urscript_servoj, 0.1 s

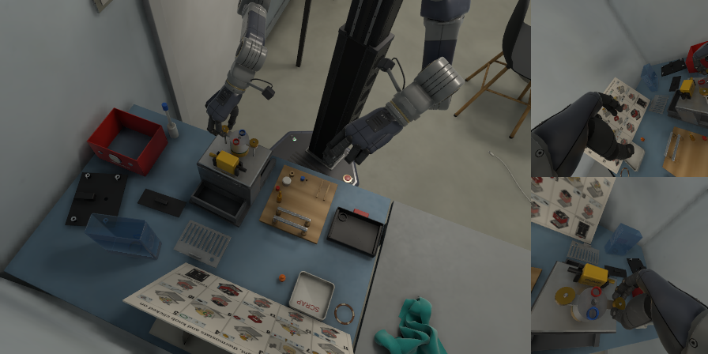R joints 30 22 -68 91 -7 -73 48, 496 -78 223, 0 0 -100, 99 -10 0, 15, tips 15 32 124, 24 59 125, 5 65 125, -10 43 55, -22 42 51. L joints 74 24 -52 119 47 -83 -20, 457 271 414, 25 -9 -97, -91 33 -26, 64, tips 15 -7 125, 24 -86 126, 7 -86 126, -10 -41 66, -21 -39 59. Torso joints 809. Base. Camera 898 404 1068, -38 -30 -88, -67 74 4
servoj([0.5174, 0.3758, -1.1911, 1.5822, -0.1184, -1.2724, 0.8433]) # right
rq_move(214) # right
set_thumb([0.015, 0.032, 0.124]) # right
set_index([0.024, 0.059, 0.125]) # right
set_middle([0.005, 0.065, 0.125]) # right
set_ring([-0.010, 0.043, 0.055]) # right
set_little([-0.022, 0.042, 0.051]) # right
servoj([1.2914, 0.4180, -0.9006, 2.0837, 0.8140, -1.4561, -0.3536]) # left
rq_move(84) # left
set_thumb([0.015, -0.007, 0.125]) # left
set_index([0.024, -0.086, 0.126]) # left
set_middle([0.007, -0.086, 0.126]) # left
set_ring([-0.010, -0.041, 0.066]) # left
set_little([-0.021, -0.039, 0.059]) # left
set_torso([0.809])
set_base([0.000, 0.000, 0.0000])

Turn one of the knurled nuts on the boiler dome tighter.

servoj([0.5210, 0.3763, -1.1901, 1.5838, -0.1159, -1.2734, 0.8383]) # right
rq_move(249) # right
set_thumb([0.015, 0.034, 0.123]) # right
set_index([0.023, 0.059, 0.124]) # right
set_middle([0.005, 0.064, 0.124]) # right
servoj([1.2907, 0.4183, -0.9009, 2.0842, 0.8132, -1.4562, -0.3526]) # left
set_middle([0.007, -0.087, 0.126]) # left
set_ring([-0.010, -0.040, 0.065]) # left
set_base([0.000, 0.000, 0.0002])
